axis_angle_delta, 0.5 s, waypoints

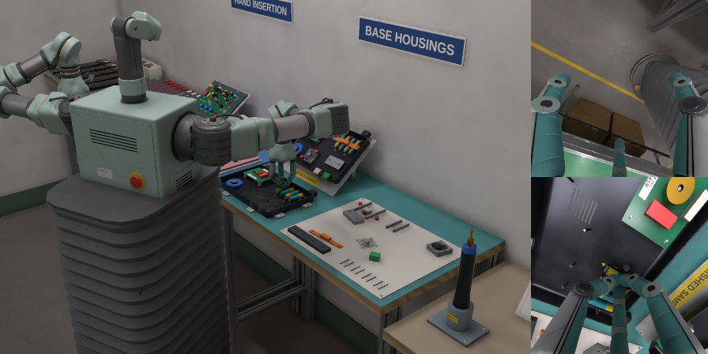R 511 -156 822, 0 0 -100, 91 -42 0, 0, tips 0 -8 148, 7 4 148, -7 4 148. L 220 421 1041, 0 0 -100, 56 -83 0, 142, tips 0 82 147, 71 -41 147, -71 -41 147. Base. Camera -1076 -988 1711, 78 44 -44, 48 -88 -2

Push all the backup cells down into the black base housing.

right position: 0.4 -0.3 -2.2; gripper: 3.9; thumb: 0.0 3.1 -2.3; index: -3.7 -2.2 -3.7; middle: 3.8 -2.2 -3.7
left position: 0.0 0.0 0.0; rotation: -0.25 -0.27 -0.93 0.7
base: 0.0 0.0 -0.1
